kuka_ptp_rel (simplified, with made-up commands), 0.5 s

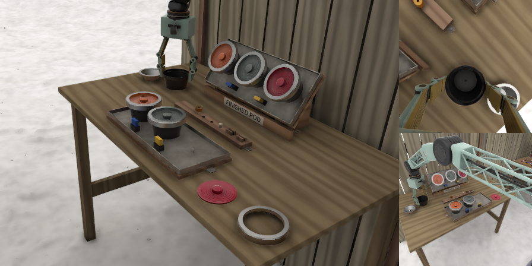R joints -16 78 42 0 61 -20, 1066 289 55, 0 0 -100, -58 81 0, 114. Torso joints 259. Base. Camera 106 -1147 679, 54 70 -46, 81 -59 5

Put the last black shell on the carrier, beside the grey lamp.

PTP_REL {A1 0.21, A2 -5.57, A3 4.48, A4 0.00, A5 1.07, A6 -0.21}
GRIP(104.9)
